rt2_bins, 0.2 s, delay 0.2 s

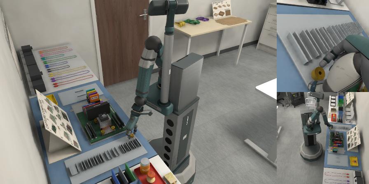R -7 421 26, 0 0 -100, -12 99 0, 22, tips 15 21 125, 15 72 126, 6 44 74. Base. Camera -746 1118 1064, 57 -59 -57, -72 -70 -1

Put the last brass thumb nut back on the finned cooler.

0 128 128 128 128 128 128 222 128 134 128 128 124 128 128 128 128 128 128 128
